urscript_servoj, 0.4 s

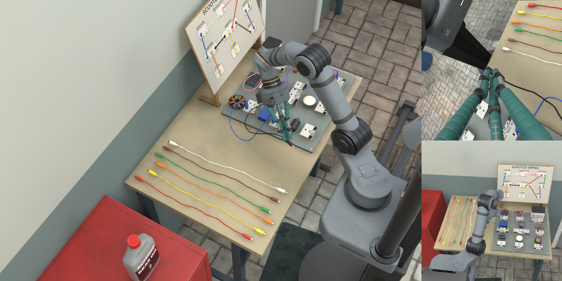R joints 42 -27 34 97 -20 104 -26, 398 -96 146, -52 37 -77, 48 87 9, 9. Torso joints 770. Base. Camera 2 911 1653, 34 -46 -82, -85 -52 -6
servoj([0.7290, -0.4681, 0.6001, 1.7005, -0.3458, 1.8145, -0.4550])
rq_move(237)
set_torso([0.770])
set_base([0.000, 0.000, 0.0000])

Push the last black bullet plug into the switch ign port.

servoj([0.8999, -0.4003, 0.5119, 1.5508, -0.3225, 1.8828, -1.0492])
rq_move(238)
set_base([0.000, 0.000, -0.0003])
